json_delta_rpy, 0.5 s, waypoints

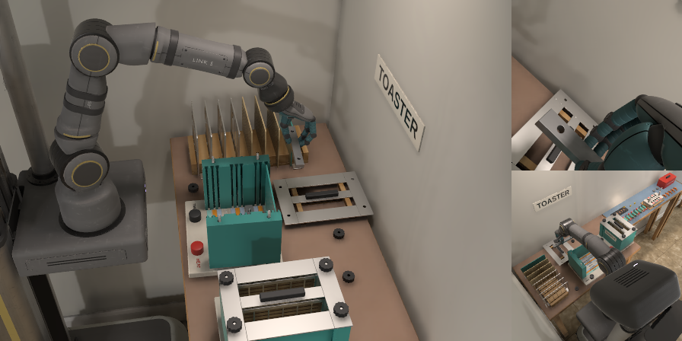R 528 10 189, -10 1 -99, 99 -7 -10, 13, tips 13 26 104, 17 52 106, 3 52 105. Base. Camera 268 -1018 1009, 12 75 -65, 99 -16 0

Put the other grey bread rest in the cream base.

{"arm": {"position": {"x": -14.4, "y": -21.2, "z": 11.5}, "rotation": {"roll": 0.1, "pitch": 0.4, "yaw": 0.9}, "grip": 0.01, "thumb": {"thumb_x": 1.4, "thumb_y": 15.5, "thumb_z": -5.0}, "index": {"index_x": -0.2, "index_y": -11.4, "index_z": -3.8}, "middle": {"middle_x": 0.2, "middle_y": -5.7, "middle_z": -2.2}}}
